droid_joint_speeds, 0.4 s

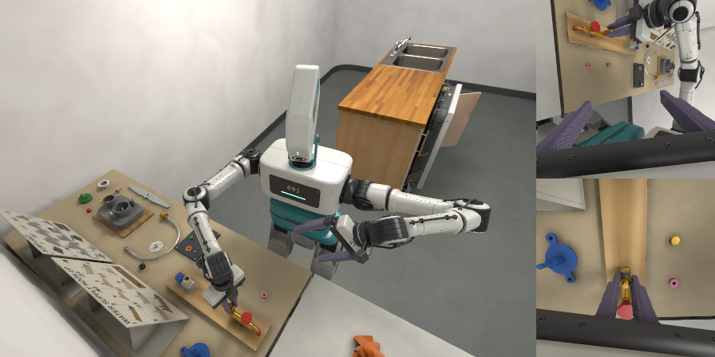R joints 93 12 -89 68 92 -93 160, 541 -50 100, 0 0 -100, -97 25 0, 20. L joints -20 105 46 124 150 -63 48, 332 143 315, 8 -78 -63, 8 -62 78, 128. Torso joints 348. Base. Camera 825 302 1033, -65 -39 -65, -48 88 -5

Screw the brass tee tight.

[0.00, 0.00, 0.00, 0.00, 0.00, 0.00, 0.01, 0.72, 0.00, 0.00, 0.00, 0.00, 0.00, 0.00, 0.00, 0.00, 0.000, 0.000, 0.000, 0.000]
